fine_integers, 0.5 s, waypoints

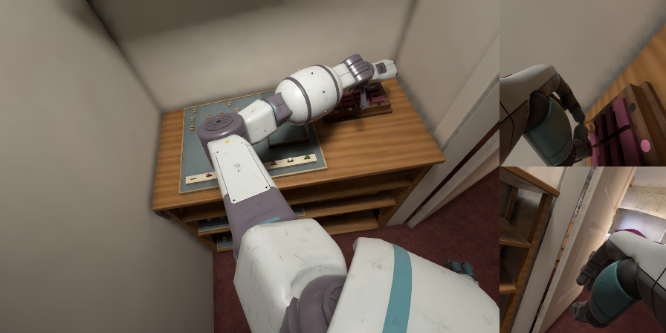R 428 -70 624, 56 13 -82, 83 -17 53, 30, tips 21 33 154, 30 83 155, 6 83 154. L 900 359 891, 51 27 -82, -69 69 -21, 0, tips 24 -43 133, 27 -70 135, 9 -55 82. Base. Camera 61 249 1604, 38 40 -83, 51 -84 -18
42818,-6960,62350,20743,18109,7578,2972,2102,3305,15374,2968,8349,15502,593,8286,15426,90041,35870,89101,-10475,23013,423,0,2402,-4320,13265,2721,-6950,13531,903,-5471,8182,0,0,0

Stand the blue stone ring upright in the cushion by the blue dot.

42821,-6966,62349,20747,18123,7587,2969,2088,3310,15376,2967,8314,15458,593,8301,15433,92586,36322,88430,-8003,23592,1478,0,2602,-4620,13165,2821,-6651,13431,903,-5571,8082,13,-2,-1
